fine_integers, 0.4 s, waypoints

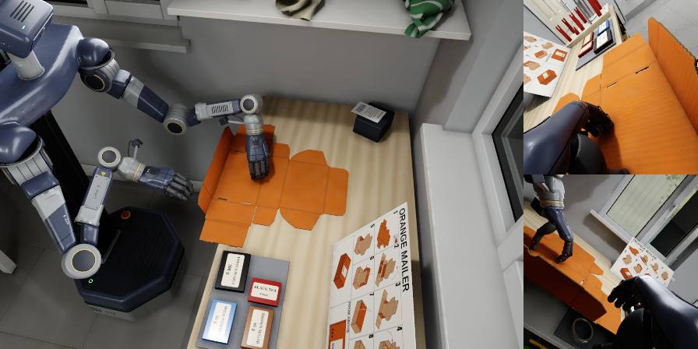R 426 -67 890, 45 2 -89, 89 2 45, 62, tips 15 8 125, 21 85 125, 3 85 125, -12 86 122, -28 90 109. L 618 136 817, 1 0 -100, -33 95 0, 62, tips 15 -8 124, 20 -85 125, 4 -84 125, -12 -86 122, -28 -88 110. Base. Camera 854 -754 1872, -15 63 -76, 98 21 -1
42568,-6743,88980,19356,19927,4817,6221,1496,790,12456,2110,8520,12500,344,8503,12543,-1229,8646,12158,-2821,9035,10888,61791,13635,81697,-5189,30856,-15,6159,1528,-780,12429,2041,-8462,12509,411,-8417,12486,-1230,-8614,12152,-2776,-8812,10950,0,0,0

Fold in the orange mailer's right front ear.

43581,-7276,82431,19683,19753,4558,6247,1517,813,12456,2072,8526,12500,342,8504,12546,-1231,8630,12157,-2820,9047,10903,61599,13774,80102,-5213,30969,-24,5994,1528,-980,12429,2129,-8467,12504,423,-8527,12493,-1235,-8664,12152,-2771,-8875,10872,3,2,-1
